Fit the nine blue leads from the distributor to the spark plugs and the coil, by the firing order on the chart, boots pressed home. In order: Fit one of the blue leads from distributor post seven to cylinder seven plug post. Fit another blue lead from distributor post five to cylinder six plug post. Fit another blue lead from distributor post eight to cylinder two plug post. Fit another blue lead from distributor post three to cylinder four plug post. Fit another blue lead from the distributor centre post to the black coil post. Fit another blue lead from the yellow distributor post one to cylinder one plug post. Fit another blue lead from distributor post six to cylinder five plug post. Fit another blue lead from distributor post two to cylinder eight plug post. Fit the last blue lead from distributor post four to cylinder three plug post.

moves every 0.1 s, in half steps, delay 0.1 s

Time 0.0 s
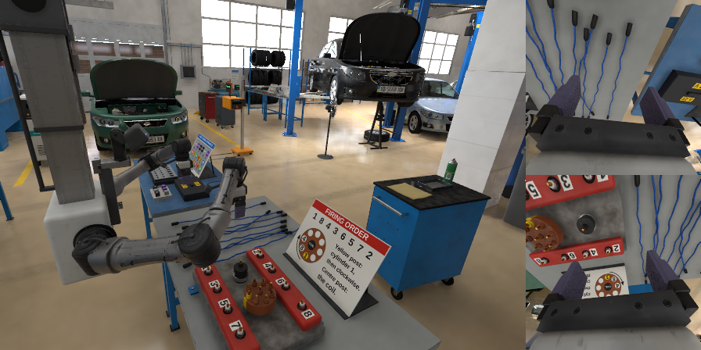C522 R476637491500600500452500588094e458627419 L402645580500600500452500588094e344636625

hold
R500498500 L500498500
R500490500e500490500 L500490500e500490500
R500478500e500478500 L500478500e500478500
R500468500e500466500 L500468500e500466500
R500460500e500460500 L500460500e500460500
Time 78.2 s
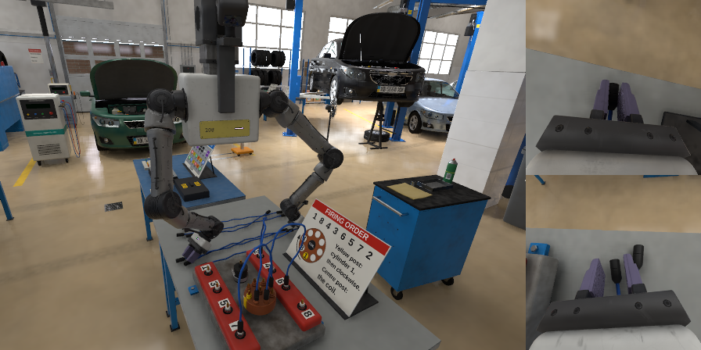C522 R422708502444564448432500574027e413625475 L560706575550581531554500416017e584603570

R500518500e489510518
R498510501
hold
hold
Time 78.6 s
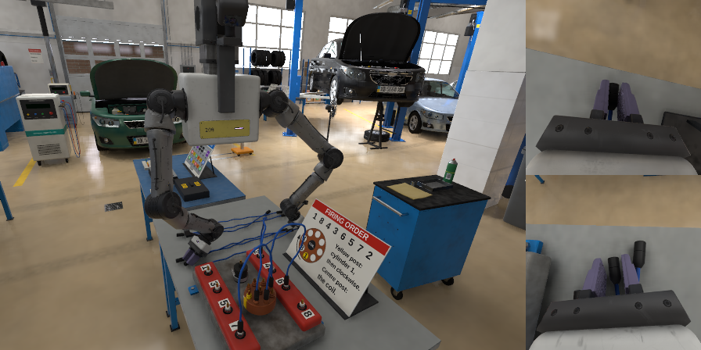C522 R422711502444564448432500574027e411626477 L560706575550581531554500416017e584602570

R500502500500500500473
hold
hold
hold
hold
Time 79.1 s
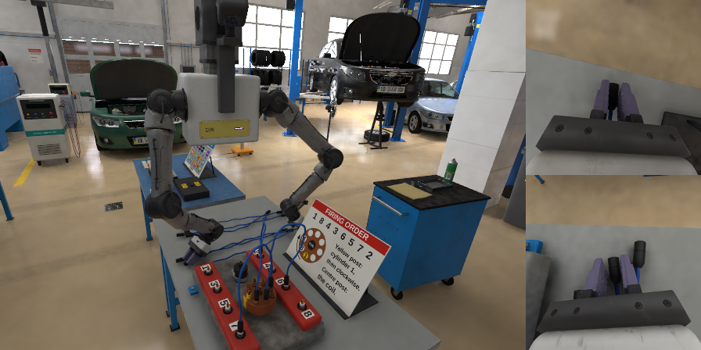C522 R422711502443564448433500574017e412626477 L560706575550581531554500416017e584602570

hold
hold
hold
R496500501
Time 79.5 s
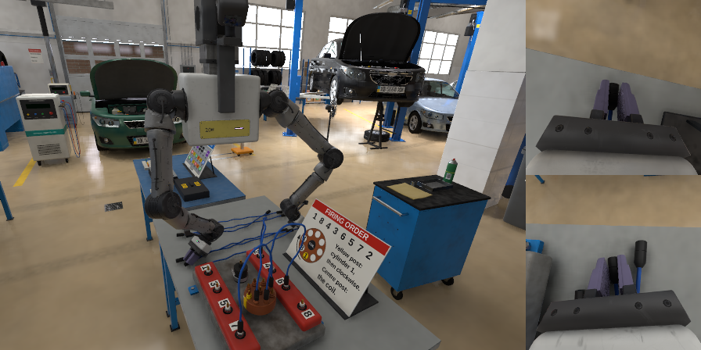C522 R422711502444564448432500574016e412626477 L560706575550581531554500416017e584602570

R493496498500502500500
R491492497
R494490493500502500500
R494494493500504500500
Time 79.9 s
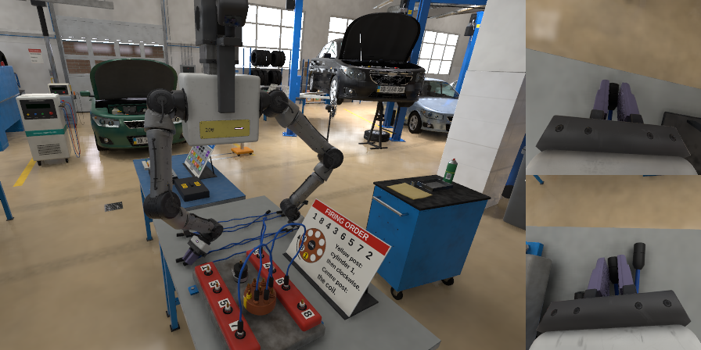C522 R421710501443564449433500574016e410625476 L560706575550581531554500416017e584602570

R492498494
R491500492500504500500
R491500492500504500500
R491500490500506500500
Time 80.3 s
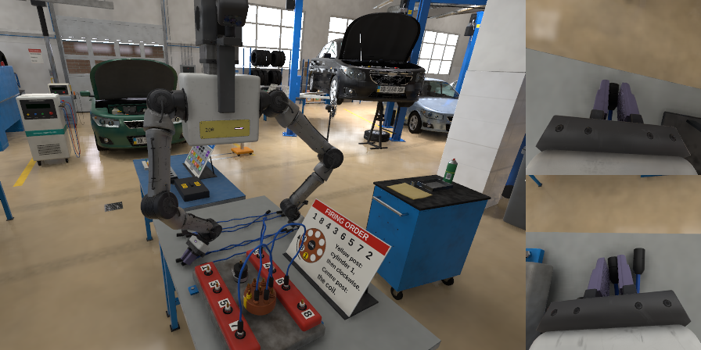C522 R419709500442564450435500576016e408625474 L560706575550581531554500416017e584602570

R489500493
R489500493500504500500
R491500492500504500500
R491500492500504500500
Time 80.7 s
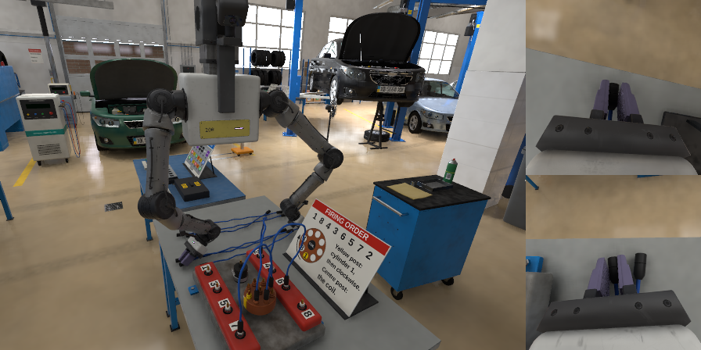C522 R417709498440564452438500578016e406624473 L560706575550581531554500416017e584602570

R491500492500504500500
R489500493501504502500
R489500493501504502500
R489502493500504500500
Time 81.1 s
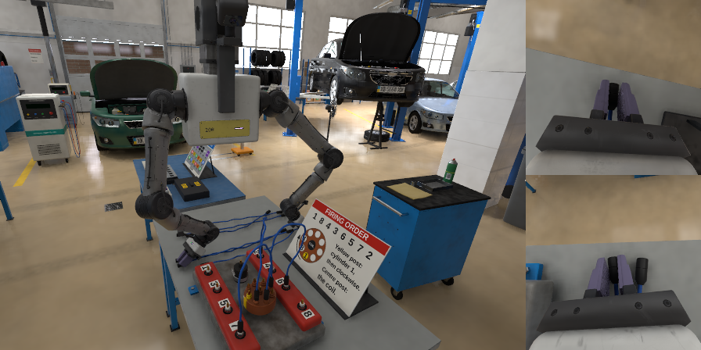C522 R415709497439564454440500580016e405624472 L560706575550581531554500416017e584603570

R489502491500504500500
R487500491498504501500
R487500491498504501500
R484500490501504502500
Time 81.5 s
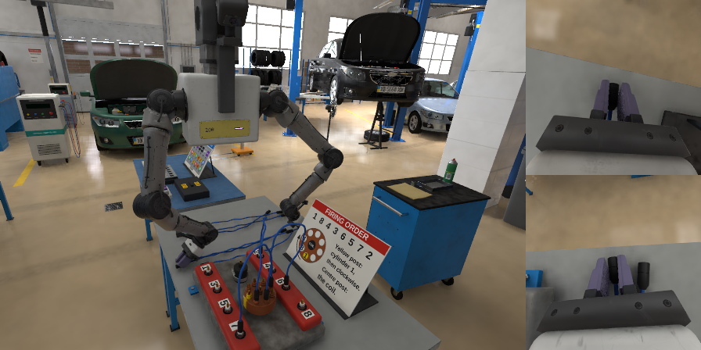C522 R414709496438565456442500582016e404623471 L560706575549581531554500416017e584603570

R484500488501504502500
R484500488499504502500
R484502490499504502500
R484502490499504502500
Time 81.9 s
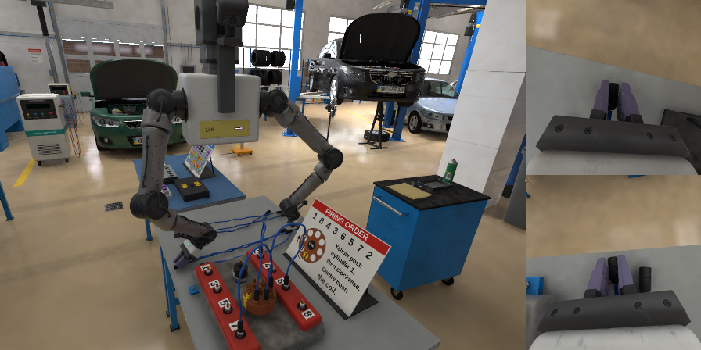C522 R412709494437565458445500583016e402623470 L559706574549581531554500416017e584603570

hold
hold
hold
hold
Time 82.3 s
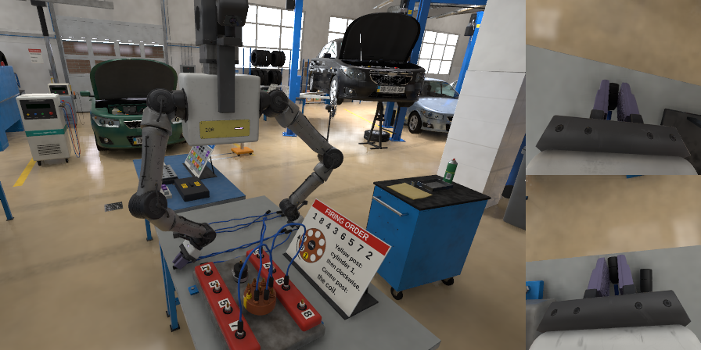C522 R412709494436565459446500584016e401622469 L559706574549582531554500416017e584603570

hold
hold
hold
hold
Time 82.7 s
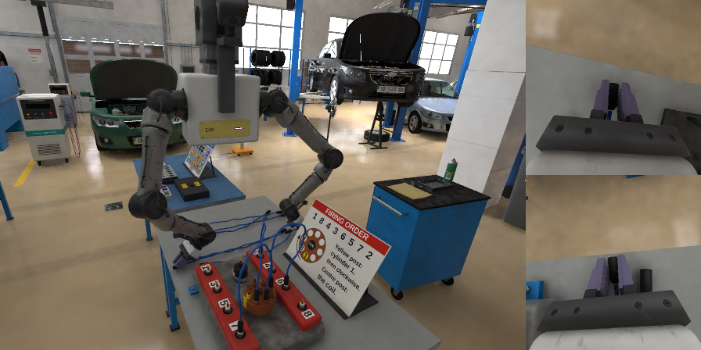C522 R412709494436565459446500584016e401622469 L559706574549582531554500416017e584603570

hold
hold
hold
hold
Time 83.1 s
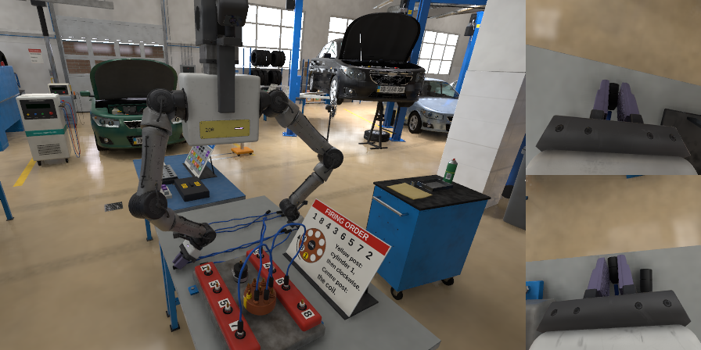C522 R412709494436565459446500584016e401622469 L559706574549582531554500416017e584603570

hold
hold
hold
hold
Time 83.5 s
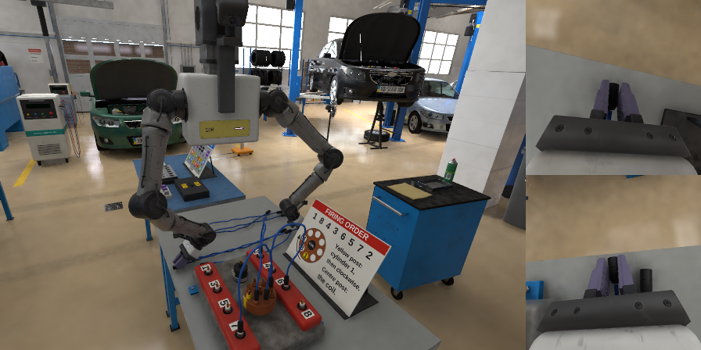C522 R412709494436565459446500584016e401622469 L559706574549582531554500416017e584603570

hold
hold
hold
hold
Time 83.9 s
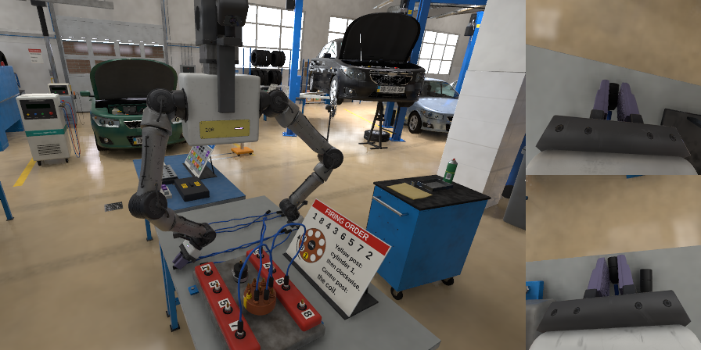C522 R412709494436565459446500584016e401622469 L559706574549582531554500416017e584603570

hold
hold
hold
hold
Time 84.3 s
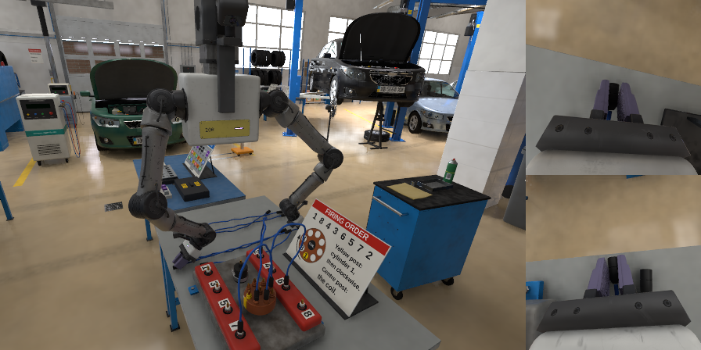C522 R412709494436565459446500584016e401622469 L559706574549582531554500416017e584603570

hold
hold
hold
hold
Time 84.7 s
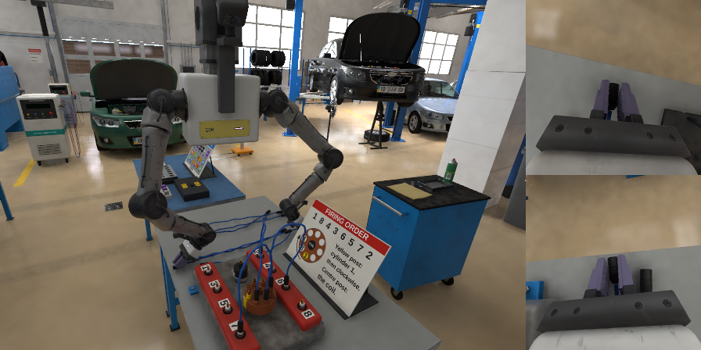C522 R412709494436565459446500584016e401622469 L559706574549582531554500416017e584603570

hold
hold
hold
hold
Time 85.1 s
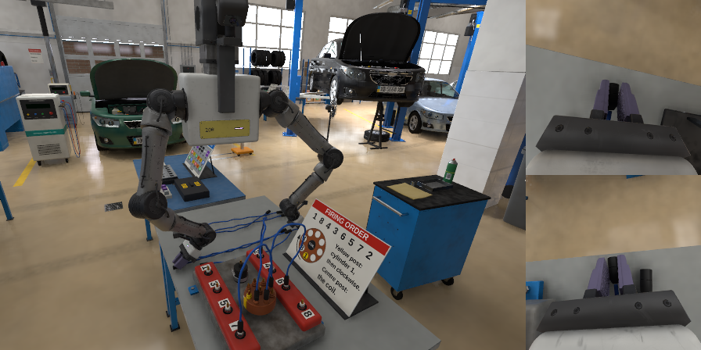C522 R412709494436565459446500584016e401622469 L559706574549582531554500416017e584603570

hold
hold
hold
hold
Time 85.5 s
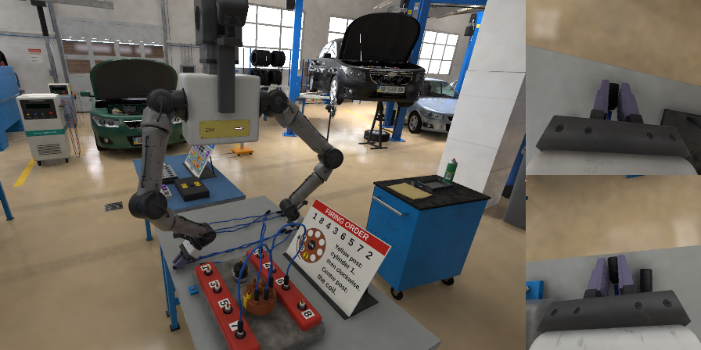C522 R412709494436565459446500584016e401622469 L559706574549582531554500416017e584603570

hold
hold
hold
hold
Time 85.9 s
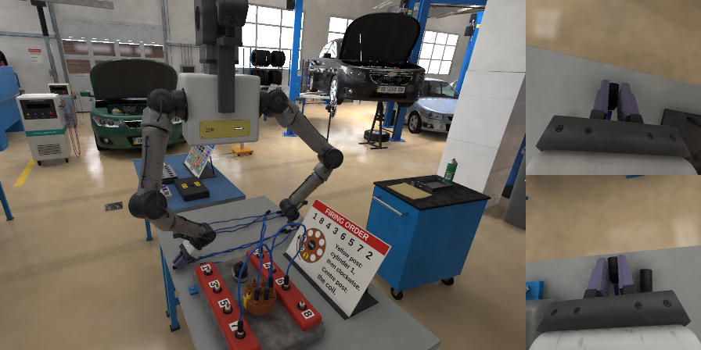C522 R412709494436565459446500584016e401622469 L559706574549582531554500416017e584603570

hold
hold
hold
hold
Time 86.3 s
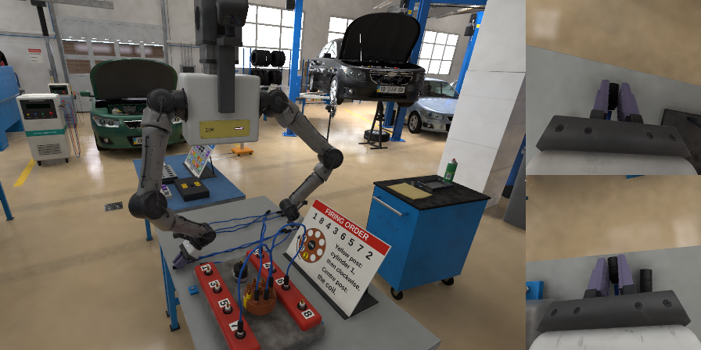C522 R412709494436565459446500584016e401622469 L559706574549582531554500416017e584603570

hold
hold
hold
hold
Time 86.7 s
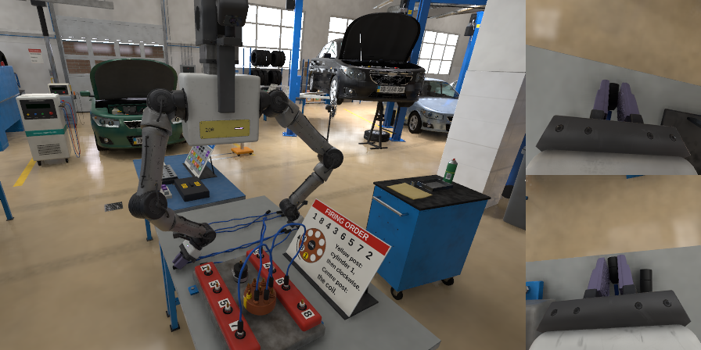C522 R412709494436565459446500584016e401622469 L559706574549582531554500416017e584603570

hold
hold
hold
hold
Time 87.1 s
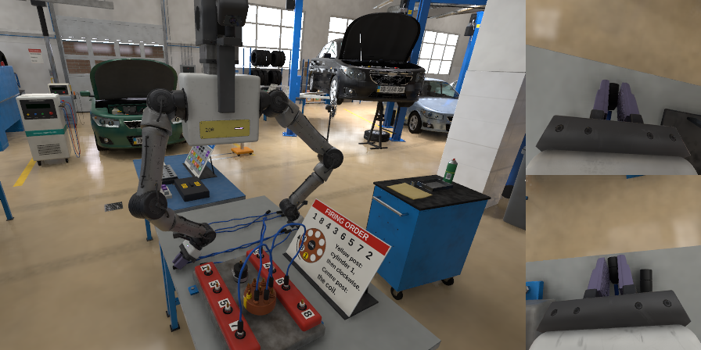C522 R412709494436565459446500584016e401622469 L559706574549582531554500416017e584603570

hold
hold
hold
hold
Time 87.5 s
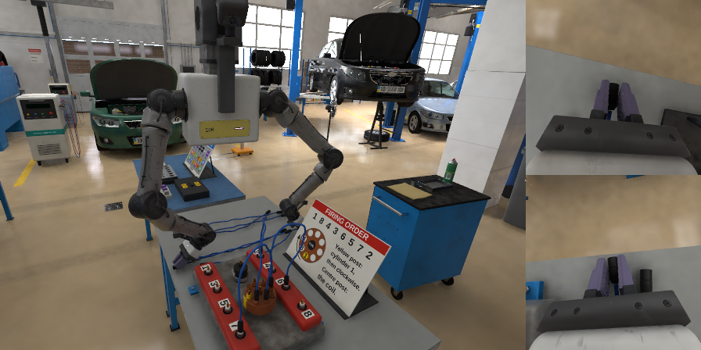C522 R412709494436565459446500584016e401622469 L559706574549582531554500416017e584603570

hold
hold
hold
hold
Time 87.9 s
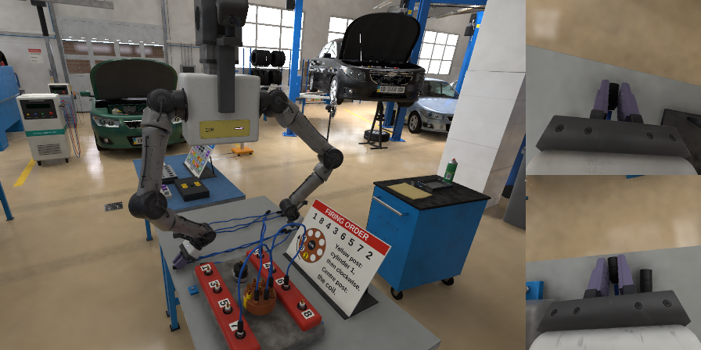C522 R412709494436565459446500584016e401622469 L559706574549582531554500416017e584603570

hold
hold
R485502492
R483502491
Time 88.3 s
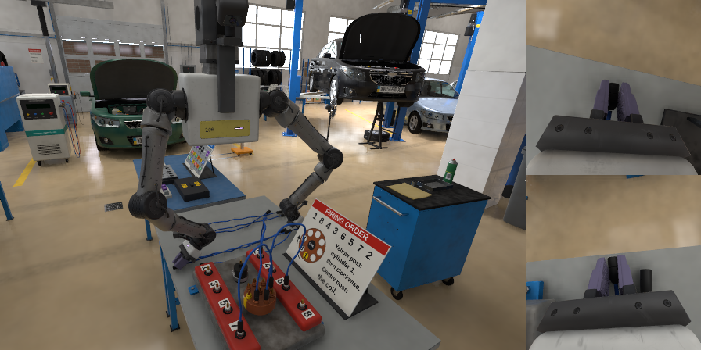C522 R412709494436565459446500584016e401622469 L559706574549582531554500416017e584603570

R480500489
R480500489
R480502489
R480502487
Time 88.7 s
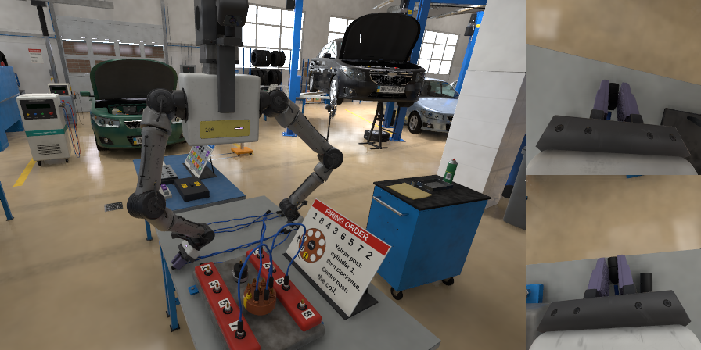C522 R410709493436566460446500584016e399622469 L559706574549582531554500416017e583603570

R478502488
R477500486
R475500487
R477502486
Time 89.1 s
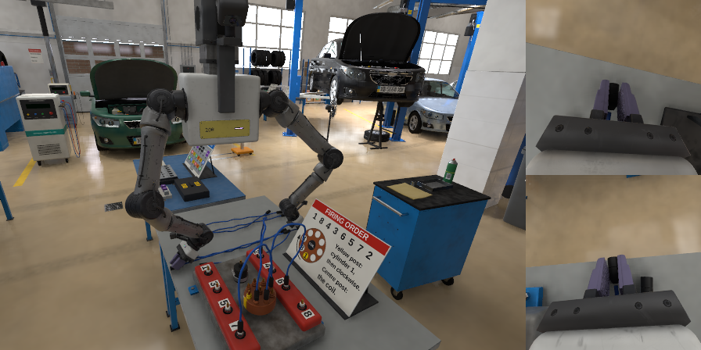C522 R409709492437566460446500584016e398621468 L558706574548582531554500416017e583603570

hold
hold
hold
hold
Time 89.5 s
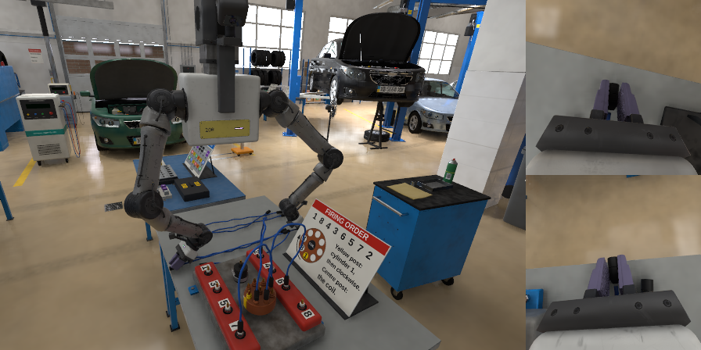C522 R409709492437566460446500584016e398621468 L558706574548582530554500416017e583603570

R495502497
R506500505
R515500508e521506508
R515502508 L513500509
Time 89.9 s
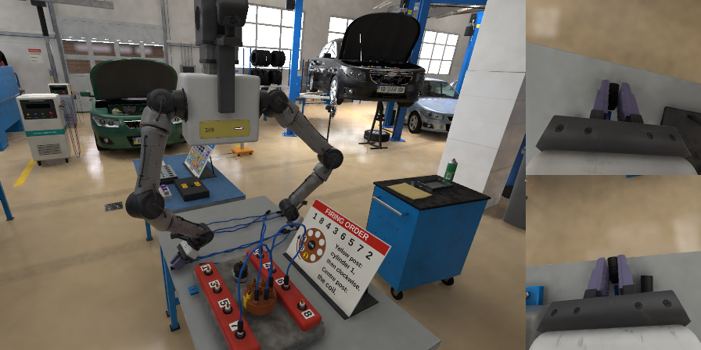C522 R410709493436566460446500584016e399622469 L558706574549582531554500416017e583603570

R509502503
hold
hold
hold
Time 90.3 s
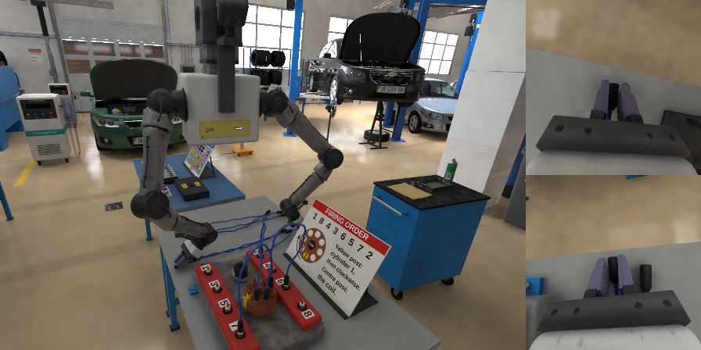C522 R413709494436565459446500584016e402623470 L559706575549581531554500416017e584603570

hold
hold
hold
hold
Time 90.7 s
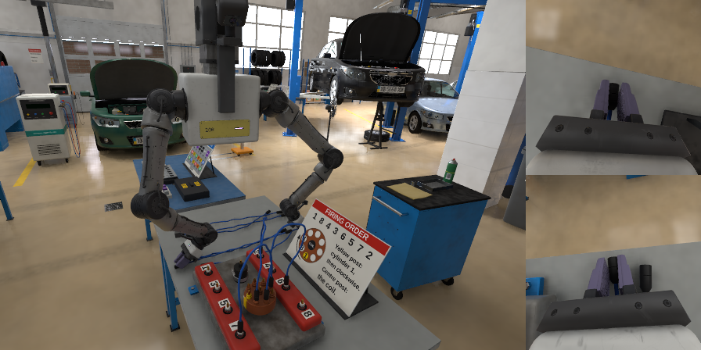C522 R413709494436565459446500584016e402623470 L559706574549581531554500416017e584603570

hold
R493500496 L507500504
R488500493 L512500507
R485500492 L515500508
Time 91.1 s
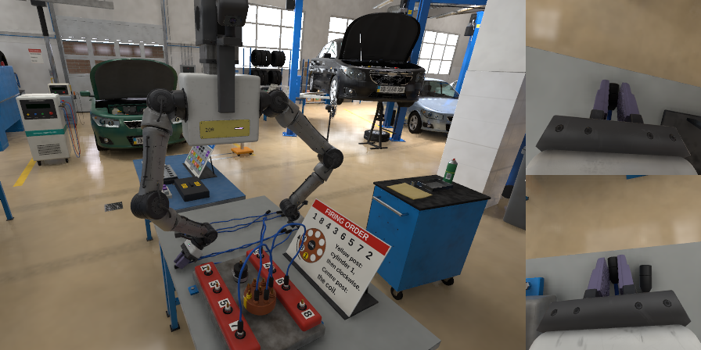C522 R413709494436565459446500584016e402622470 L560706575549581531554500416017e584602570

R483502491 L516500510
R480502489 L518500511
R480502487 L520498513
R477500486 L523498514
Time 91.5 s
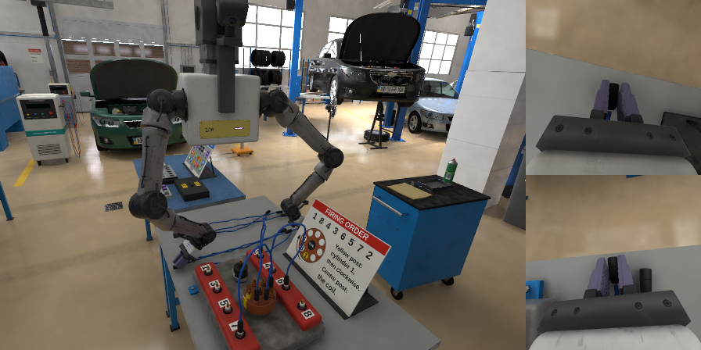C522 R412709494436566460446500584016e401622469 L561707575548582531554500416017e584602571

R475502487 L523500514
R473502485 L525500515
R470502484 L528500517
R470502482 L530500518
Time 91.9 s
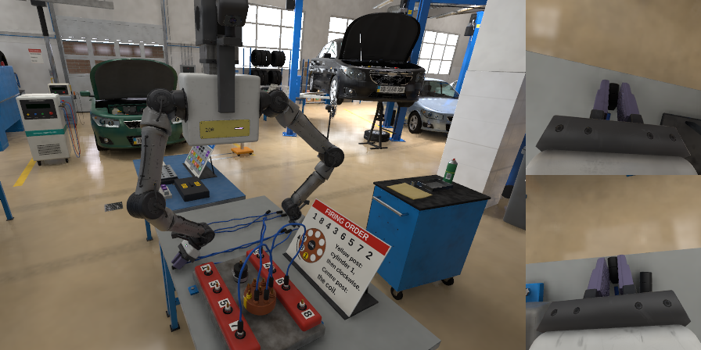C522 R411709493437566460446500584016e400622468 L561706575548582530554500416017e585601571

R467502481 L531500520
R465502479 L532500522
R465502481 L532500522
R475502487 L524500516
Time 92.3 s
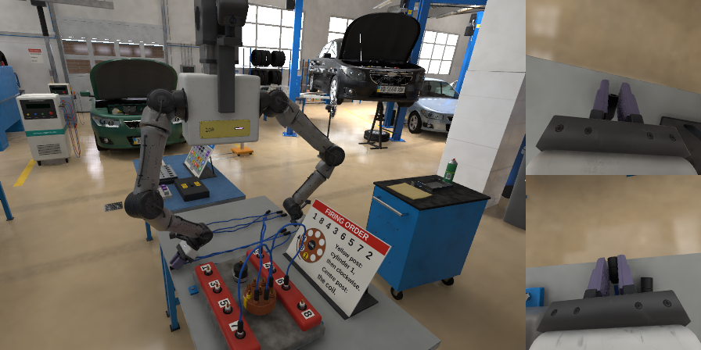C522 R407709491436565459446500584016e397620467 L565706578549582531554500416006e586599573

hold
hold
hold
hold
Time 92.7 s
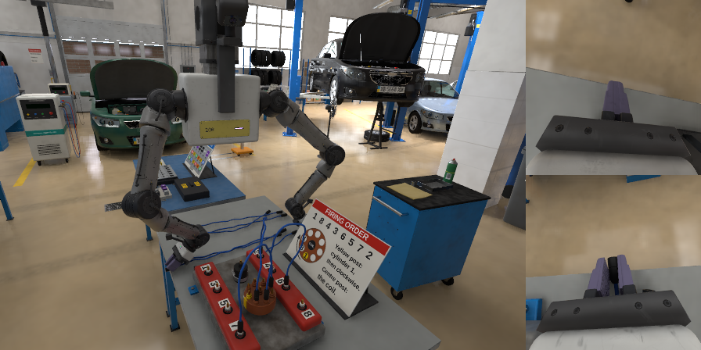C522 R405709490435564459446500584016e396620467 L567706579550581531554500416000e586599573

R500500500 L500500500
hold
L493494498501500498540
L479484492503500495540
L459474483506500492540
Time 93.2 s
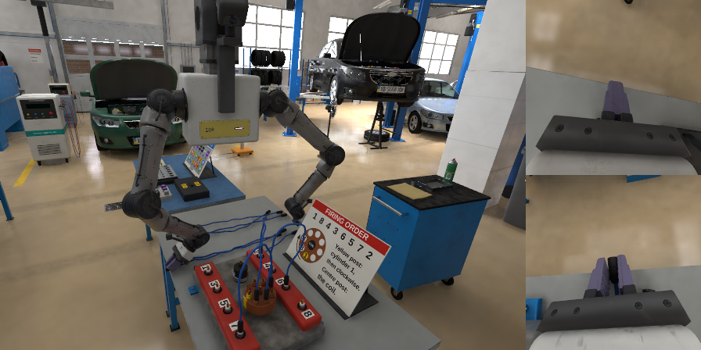C522 R405709490435564459446500584016e396620467 L566705578551580532554500416000e586600573

L443466475507502489540
L426468470509504487540
L412476464509504487540
L408486463509506487532e444558454
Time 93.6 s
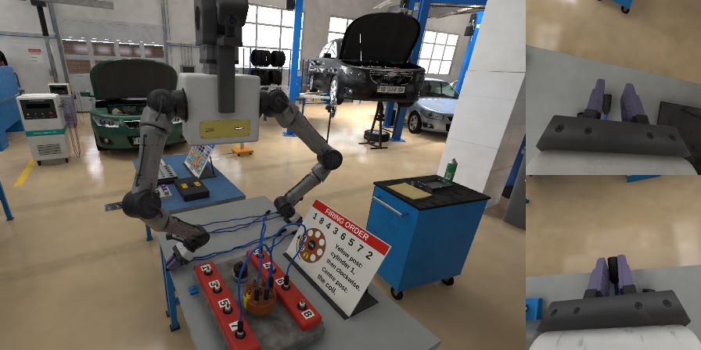C522 R405709490435564459446500584016e396620467 L550698572558573535552500415037e580607567

L412492466509508487500
L424496469507508488500
L436498475505506490500
L450500479504504493500
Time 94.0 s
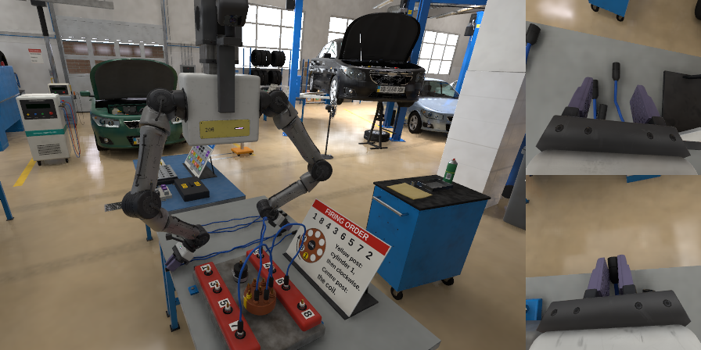C522 R405709490435564459446500584016e396620467 L534697566566566535547500412060e568617560

L464500484503504495500
L476500490
hold
hold
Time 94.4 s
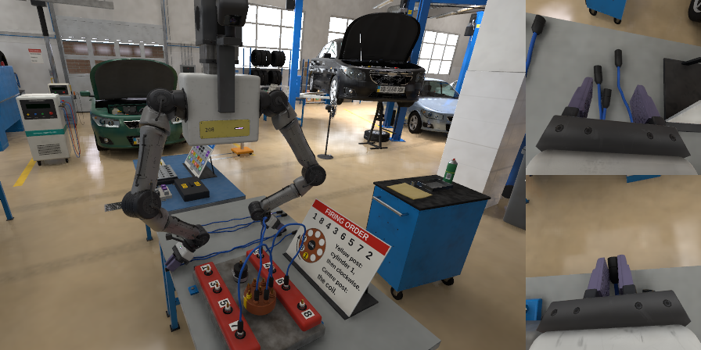C522 R405709490435564459446500584016e396620467 L528697563568564535546500411060e563621557

hold
L499510502500500500462
L497520505500498500500
L495528506
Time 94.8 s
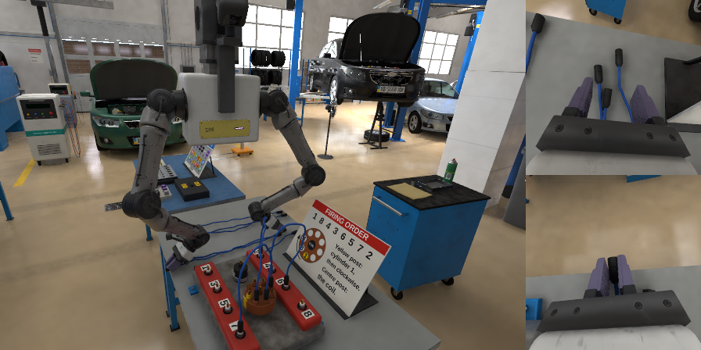C522 R405709490435564459446500584016e396620467 L528699564568564535546500411060e562621558

L497532503
L499532502
L499526502
L500520500
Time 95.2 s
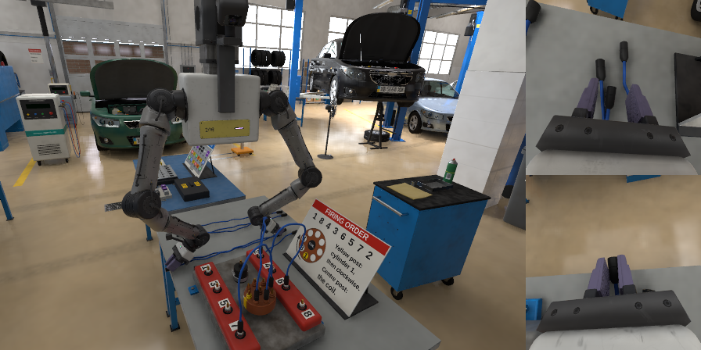C522 R405709490435564459446500584016e396620467 L527706564568564536547500412036e558624558

L500516500
hold
L499502498
L502500493
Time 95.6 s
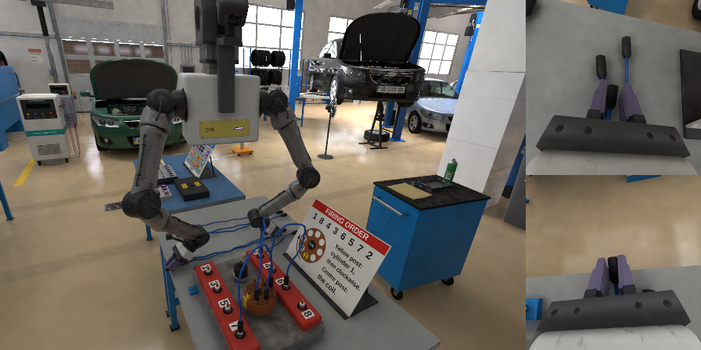C522 R405709490435564459446500584016e396620467 L527708565568564536547500412022e557624558

L505500490500498500500
L507500488
L509500487500498500500
L507500489500498500500
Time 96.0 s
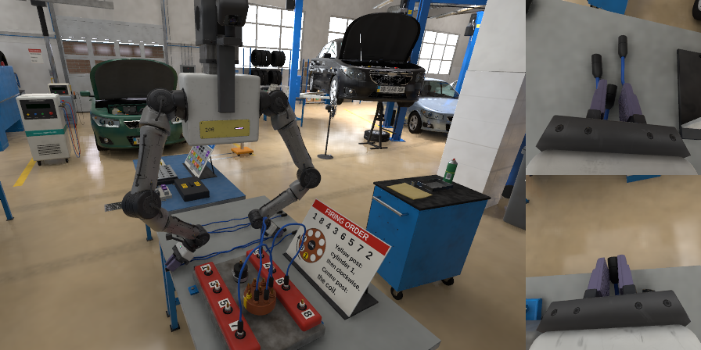C522 R405709490435564459446500584016e396620467 L529708562567564536547500412022e557624557

L504500493
hold
hold
hold
L498502501500504500500
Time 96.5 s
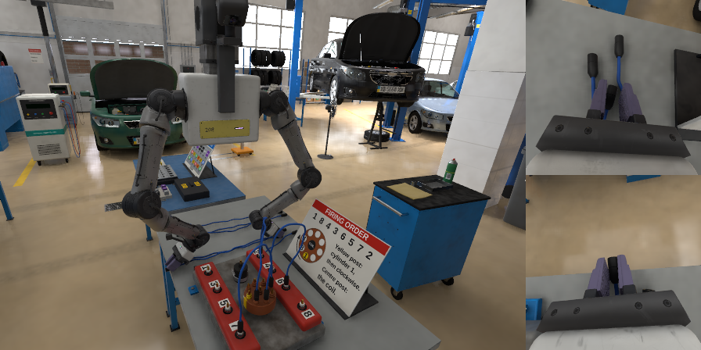C522 R405709490435564459446500584016e396620467 L529708561567564537548500412022e558623556

L498506501500512500500e495502489
L498510501500516500500
L499510498500512500500
L500510500500508500500
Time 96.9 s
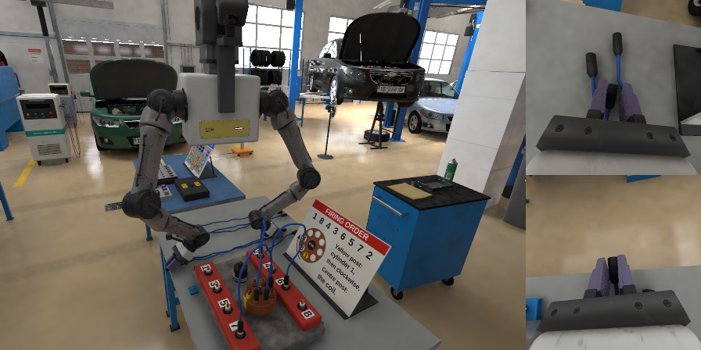C522 R405709490435564459446500584016e396620467 L529709561569564532542500409022e557624555

L500510500
L500508500
hold
L500502500500500500478
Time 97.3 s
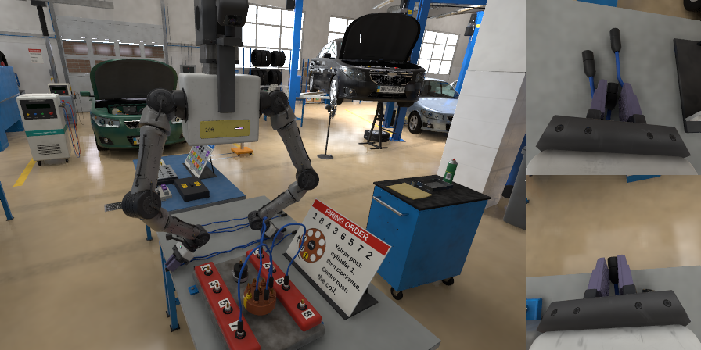C522 R405709490435564459446500584016e396620467 L529711561571564530539500408022e555625555

hold
hold
hold
hold
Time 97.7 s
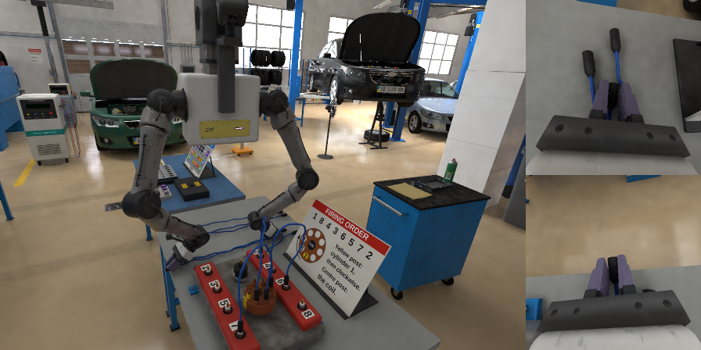C522 R405709490435564459446500584016e396620467 L529711561571564530539500408017e555625554

hold
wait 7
R499488504505500494500 L497490503496500507500
R500476508509500487500 L495478506493500517500
R500466513515500479500e448474474 L494468508490500524500
